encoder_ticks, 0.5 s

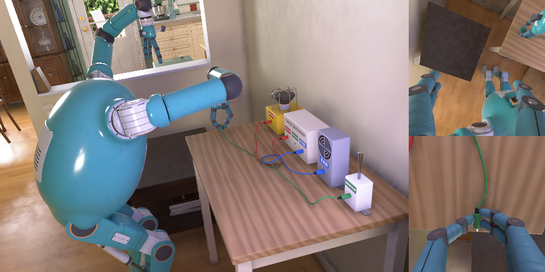R joints 120 38 -83 86 94 -83 -93, 527 5 42, 1 -1 -100, -98 22 -1, 7, tips 0 -12 145, 12 12 146, -12 12 146. L joints 165 91 -89 113 -47 112 -27, 357 256 356, 0 0 -100, 0 -100 0, 126, tips 0 75 145, 12 -74 147, -12 -74 147. Torso joints 348. Base. Camera -169 -1236 665, 39 82 -42, 86 -49 -13
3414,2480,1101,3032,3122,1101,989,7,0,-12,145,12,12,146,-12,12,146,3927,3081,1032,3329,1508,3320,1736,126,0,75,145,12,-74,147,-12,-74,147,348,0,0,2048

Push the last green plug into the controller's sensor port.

3412,2605,1118,3112,3142,1083,1138,0,0,5,136,12,-3,140,-12,-1,140,3925,3081,1032,3330,1507,3318,1736,126,0,75,145,12,-74,147,-12,-74,147,349,0,0,2048
